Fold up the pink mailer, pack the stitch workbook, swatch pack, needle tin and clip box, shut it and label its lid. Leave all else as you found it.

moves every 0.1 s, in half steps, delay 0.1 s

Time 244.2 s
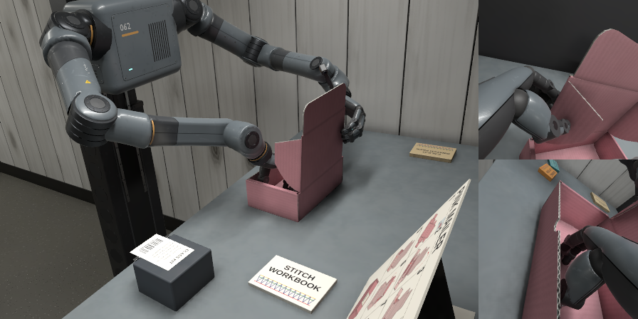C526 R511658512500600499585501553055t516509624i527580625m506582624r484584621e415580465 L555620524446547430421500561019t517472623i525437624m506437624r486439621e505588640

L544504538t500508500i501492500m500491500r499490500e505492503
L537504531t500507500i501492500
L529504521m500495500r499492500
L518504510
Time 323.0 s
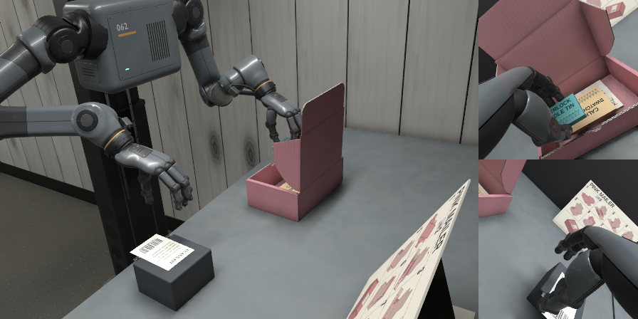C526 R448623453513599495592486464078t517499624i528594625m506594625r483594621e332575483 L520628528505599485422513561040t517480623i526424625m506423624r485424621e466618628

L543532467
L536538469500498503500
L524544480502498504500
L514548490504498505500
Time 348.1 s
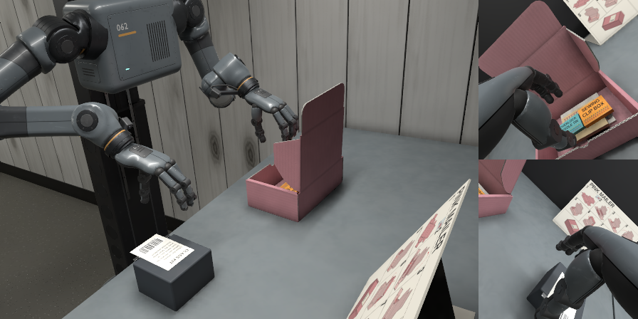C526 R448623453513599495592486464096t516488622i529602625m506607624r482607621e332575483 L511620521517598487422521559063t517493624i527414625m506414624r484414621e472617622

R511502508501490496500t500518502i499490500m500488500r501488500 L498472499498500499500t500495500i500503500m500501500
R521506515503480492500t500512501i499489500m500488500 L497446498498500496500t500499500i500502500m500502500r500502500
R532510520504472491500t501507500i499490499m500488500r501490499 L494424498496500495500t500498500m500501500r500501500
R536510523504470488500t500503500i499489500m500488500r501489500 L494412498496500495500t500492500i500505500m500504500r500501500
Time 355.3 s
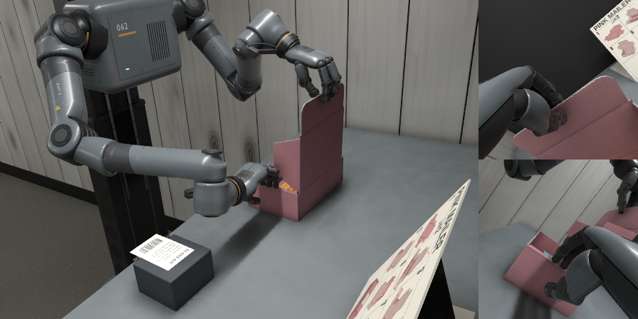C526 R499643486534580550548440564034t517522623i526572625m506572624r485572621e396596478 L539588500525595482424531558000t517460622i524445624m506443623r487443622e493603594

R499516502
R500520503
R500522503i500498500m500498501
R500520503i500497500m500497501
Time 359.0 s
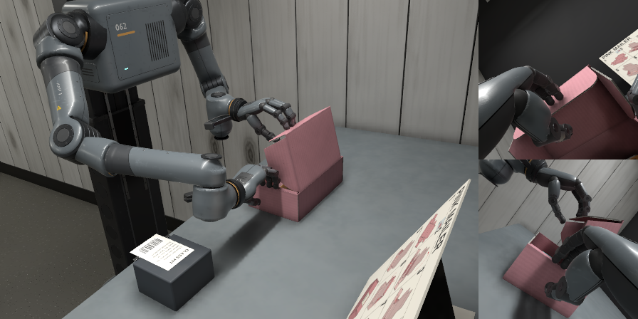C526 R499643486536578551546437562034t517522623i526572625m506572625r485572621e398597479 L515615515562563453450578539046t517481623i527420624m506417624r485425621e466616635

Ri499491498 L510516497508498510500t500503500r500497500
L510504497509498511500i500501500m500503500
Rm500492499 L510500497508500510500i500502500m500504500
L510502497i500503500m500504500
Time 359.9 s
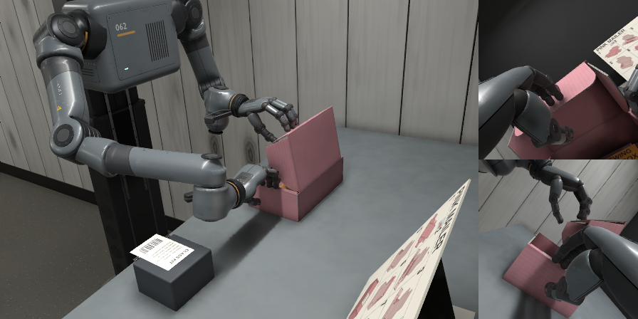C526 R499643487536578552546437562033t517522623i526572625m506572624r485572621e398597479 L515615515558569456445572542047t517484623i526421624m506419624r485422621e465617634

L512456494519498525500t500504500i500497500m500497500r500496500
Rm500493500 L515450489521498529500i500497501m500497501
L522448486523500531500t500505501i500495501m500493501r500495500e535498422
L531448483523500531500t500506500i501494500m500491500r499494500e554488416
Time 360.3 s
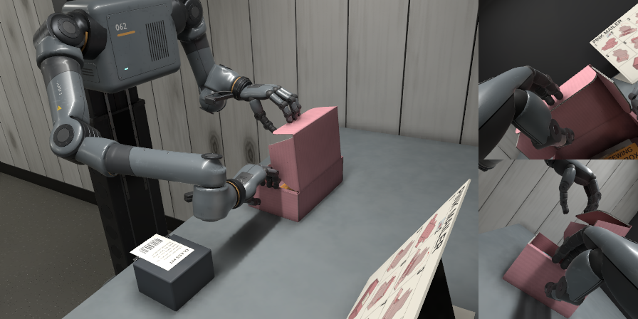C526 R499643487536578552546437562033t517522623i526572625m506572624r485572621e398597479 L516605514544584467433555550054t517488623i527418625m506417625r484418621e469618620

L544446482520500527500m500493500e571476416
L560442481518500523500m500499500e580464417
L572444477518500523500t500504500i500497500m500500499r500497500e573454417
L580454470516500523500m500500499e568446421
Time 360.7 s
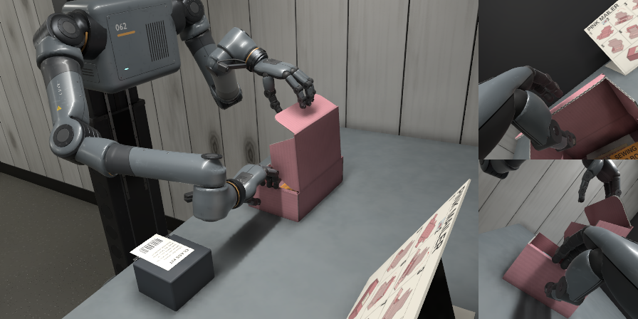C526 R499643487536578551546437563033t517522623i526572625m506572624r485572621e398597479 L526593511527594480425533557065t517493623i527413624m506410625r484412621e484610601

L575474462516500523500m500499500e571440440
L564500454517500521500i500499500e559442451
L540522457513498519500i500499500r500499500e529460459
R500530500 L510538472511498515500
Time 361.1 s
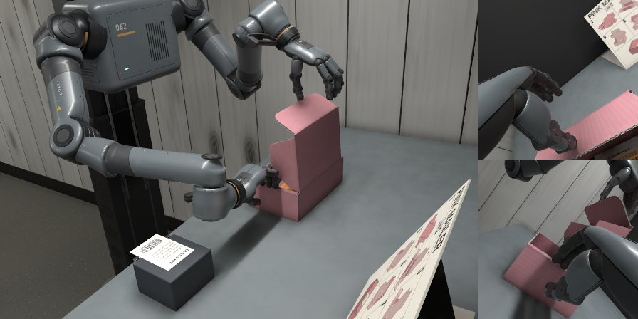C526 R499643487536578551546437563033t517522623i526572625m506572624r485572621e397597479 L539589504510599493421513560070t517497624i527411625m506410625r484410621e496599589

L486546492506500509500t500501500i500498500m500499500r500499500
Ri500499500 L473550510502500504500r500499500
Ri501506501 L475548519t500502500i500498500m500498500r500498500
R502528504i501508501m500490499 L481548516t501502500
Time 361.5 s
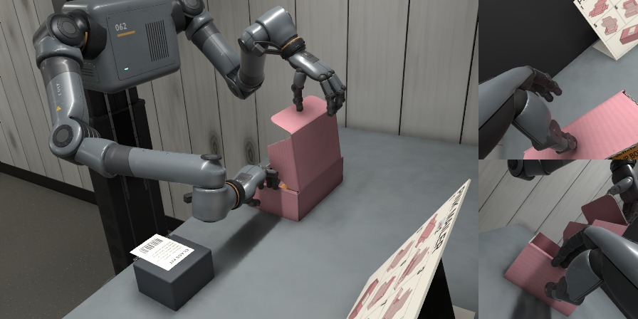C526 R498643486536578551546437563031t517522623i525565623m506574625r485572621e397597479 L534598504504600497421505561072t516497624i528409625m506409625r483409621e492603592

Ri501506501 L491542509t501497500i500502500m500501500r500502500
Rm500490499 L500530500t501490501i500506501m500503500r500502500
L504520498502500501500t501481500i499511501m500506500r500505500
Rm500489499 L507516497502500504500t502471497i499516499m500509499
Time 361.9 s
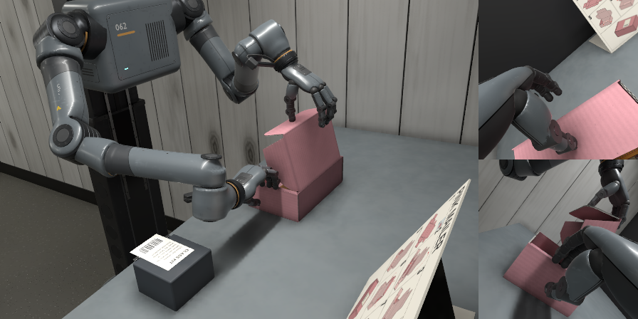C526 R499643486536578551546438563034t517522623i526572624m506574624r485572621e397597479 L531604506504600497421505560066t516494624i527412625m506410625r484410621e490606595

L507514497504500505500i499513499m500508499r500505500
L505512496505500506500t500508500i500497499m500502500
Rm500488499 L505510496505500506500i501494500m500501500r500505500
L504510498505500506500t499520501e513492499
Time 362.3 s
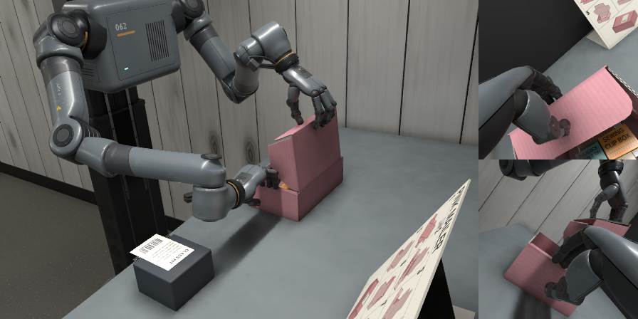C526 R499643486536578551546438563034t517522623i526571624m506574624r485572621e397597479 L531605506500600500420500561043t517479623i526421625m506417624r484415621e490605594

L506510499506500509500t500509500i500502500m500504500r500505500e516490502
L506508499506500509500t500503500
Rm500487499 L504508498505500506500t500495500i500505500m500504500r500505500
R500530503 L504508498505500506500t500494500m500504500
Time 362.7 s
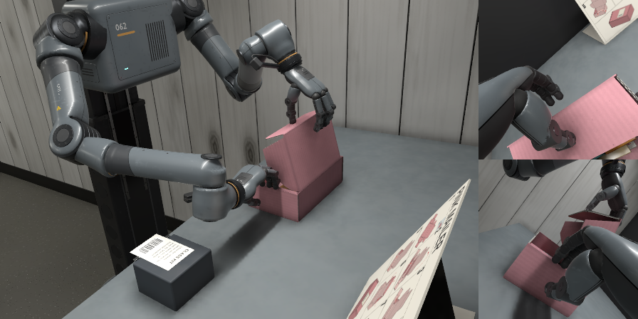C526 R499643486536578551546437563034t517522623i526571624m506574624r485572621e397597479 L531606506495600504421494561055t517492623i527420624m506420624r484420621e492603593

L504508498504500505500t500494500i500503500r500504500
L506508499502500504500t500494500r500502500
Rm500486498 Lt500494500
Lt500497500i500501500r500503500
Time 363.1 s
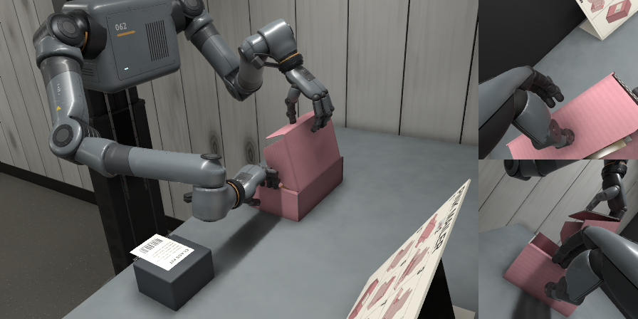C526 R499643486536578551546437563034t517522623i526572624m506573625r485572621e397597479 L530606507492599507421489560046t517487623i526424624m506424624r485424621e492602592

Lt500494500i500503500m500501500r500505500
hold
Rm500486498
hold
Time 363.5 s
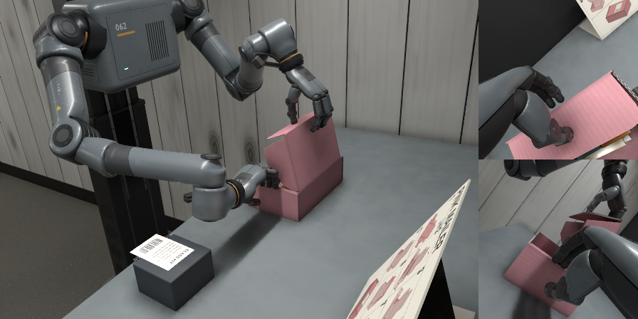C526 R499643486536578551546437563034t517522623i526572624m506573625r485572621e397597479 L530606507492599507421489560041t517484623i526427624m506425624r485428621e492602592

Rm500485498 Lt500499500i500498500r500495500
Lt500501500r500496500
L503508500500500497500t500499500
L499510502495500494500t500500501i500501500r500501500
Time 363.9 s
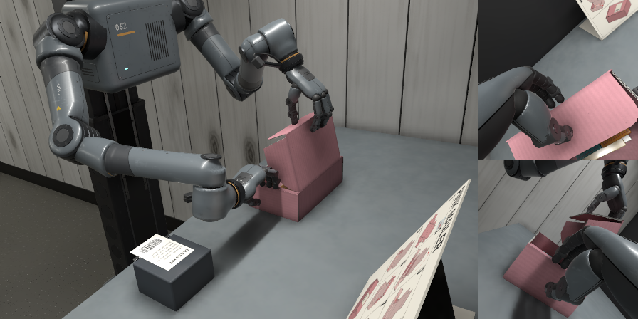C526 R499643486536578551546437563033t517522623i526572624m506573625r485572621e397597479 L530606507492599507421489560041t517483623i526425624m506425624r485425621e492603592

L491514509490500486500t500495500i500502500r500505500
Rm500485497 L484520516485500480500t501493500i500503500m500501500
L479524519480500473500
L476526520479500471500i500502500
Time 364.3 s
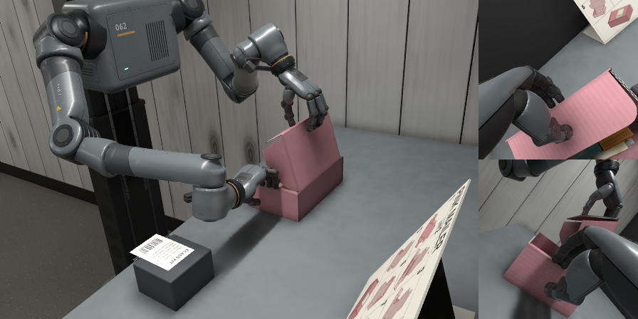C526 R499643486536578551546437563033t517522623i526572624m506573625r485572621e397597479 L527608509504600497421505561035t517478623i526428624m506425624r485429621e487609602

L476530520479500471500
L479532517479500471500
L480534515480500473500
L481534516480500473500t500501500
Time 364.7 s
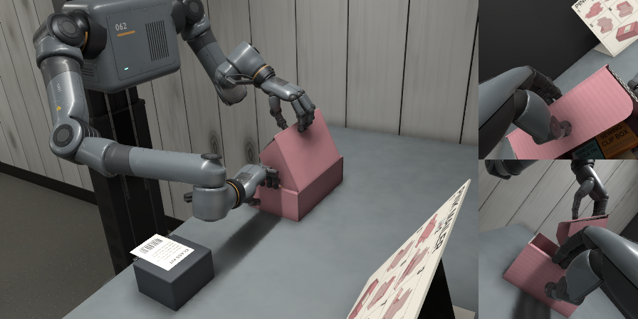C526 R499643486536578551546437563033t517522623i526571624m506573625r485572621e397597479 L522612513526595481425532557033t517476623i526427625m506425624r485427621e479614618

Rm500485497 L486528512483500479500
Ri500501501 L494522505490500486500
L500516500495500494500
Ri500502501
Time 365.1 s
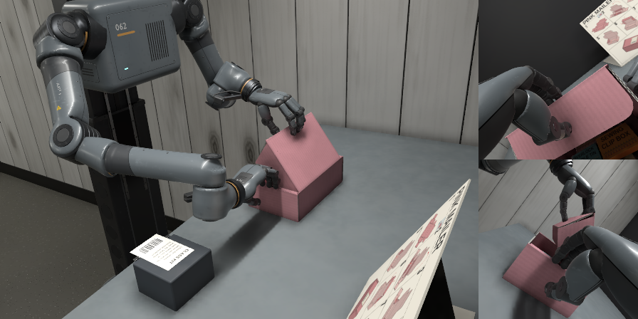C526 R499643487536578551546437563033t517522623i526571624m506572625r485572621e397597479 L518615516538588472430547553034t517477623i526428625m506426624r485428621e475615626

L505508496
Ri500503500
hold
Ri500504500 L505510496498500496500
L503514500495500494500
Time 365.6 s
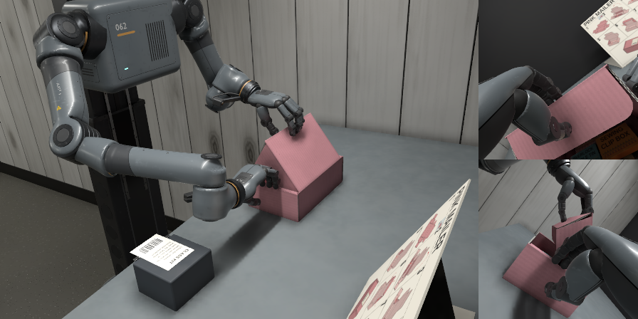C526 R499643486536578551546437563033t517522623i526571625m506573625r485572621e397597479 L518616516539588471430548553034t517477623i526428625m506426624r485429621e474615627

L498520503490500486500
L493528507485500480500e482498543
Rm500484496 L489536509481500475500
Ri500504500 L489540509479502471500
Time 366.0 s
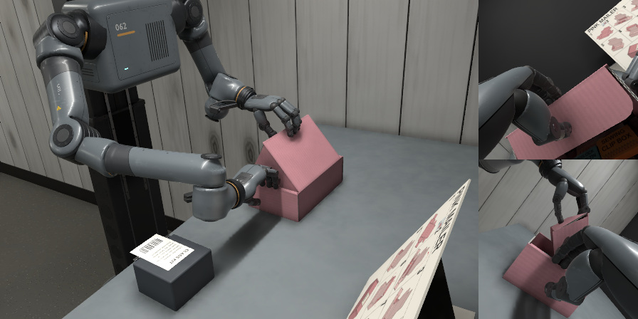C526 R499643486536578551546437563033t517522623i526571624m506573625r485572621e397597479 L516618518549579464436561547033t517477623i526428625m506426624r485429621e470615635

L489544509479502471500
Ri500505501 L489548509480502473500
L490546508485502482500
Ri500500501 L491542506
